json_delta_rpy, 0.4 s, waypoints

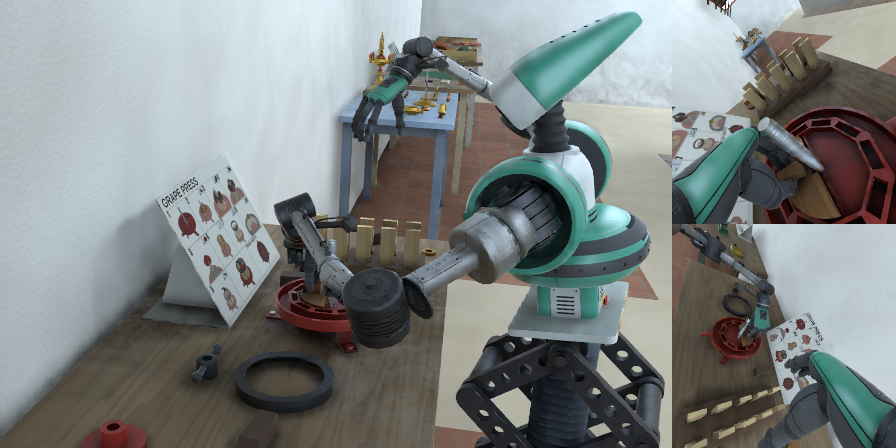R 470 -200 348, 1 1 -100, 44 90 1, 96, tips 15 -12 123, 21 106 124, 4 106 125, -13 107 122, -28 104 102. L 488 124 87, 0 -3 -100, -30 95 -3, 11, tips 16 -30 124, 24 -56 126, 6 -56 125, -10 -43 56, -22 -42 51. Base. Camera -142 1408 697, 39 -86 -32, -91 -42 4

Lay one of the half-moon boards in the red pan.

{"right": {"position": {"x": -0.1, "y": 0.0, "z": 0.0}, "thumb": {"thumb_x": -0.1, "thumb_y": 0.1, "thumb_z": 0.0}, "index": {"index_x": 0.1, "index_y": -0.1, "index_z": 0.0}, "middle": {"middle_x": 0.0, "middle_y": -0.1, "middle_z": 0.0}, "ring": {"ring_x": 0.0, "ring_y": -0.1, "ring_z": 0.0}, "little": {"little_x": 0.0, "little_y": -0.1, "little_z": 0.1}}, "left": {"position": {"x": -1.3, "y": -0.1, "z": -10.2}, "grip": 0.00, "thumb": {"thumb_x": 3.2, "thumb_y": -19.0, "thumb_z": -6.0}, "index": {"index_x": -2.3, "index_y": 9.7, "index_z": -4.2}, "middle": {"middle_x": -0.3, "middle_y": 7.8, "middle_z": -4.1}, "ring": {"ring_x": -0.1, "ring_y": -0.4, "ring_z": 0.0}, "little": {"little_x": 0.7, "little_y": 0.8, "little_z": 0.7}}, "base": {"forward": 0.0, "left": 0.2, "turn_left": 0.0}}
